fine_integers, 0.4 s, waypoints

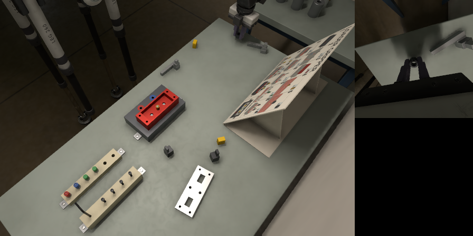R 620 418 34, 0 1 -100, 100 -3 0, 20. Base. Camera 1019 -389 823, -35 36 -87, 74 67 -2
61954,41828,3424,-22511,-21819,-6,1971,0,0,0

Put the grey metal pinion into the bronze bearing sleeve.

62470,27393,6324,-26810,-16380,53,0,-2,-4,0
